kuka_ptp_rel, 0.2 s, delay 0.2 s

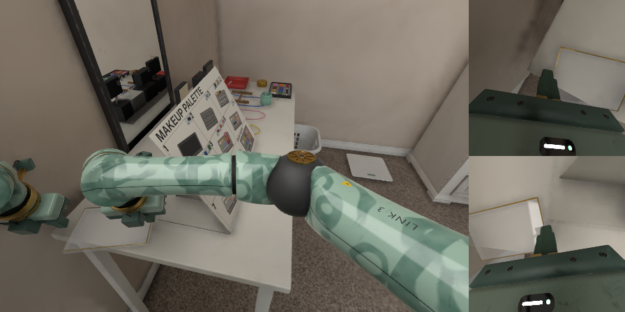R joints 92 -9 -88 67 92 -106 -62, 573 94 45, 32 -6 -95, -14 -99 1, 0. L joints 57 40 -35 96 84 -112 -122, 613 297 38, 33 -3 -94, -16 -99 -2, 0. Torso joints 204. Base. Camera 212 -21 488, 76 -19 -62, -25 -97 0

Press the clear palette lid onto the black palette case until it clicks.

R: PTP_REL {A1 0.04, A2 -0.10, A3 0.03, A4 -0.19, A5 0.01, A6 0.02, A7 -0.11}
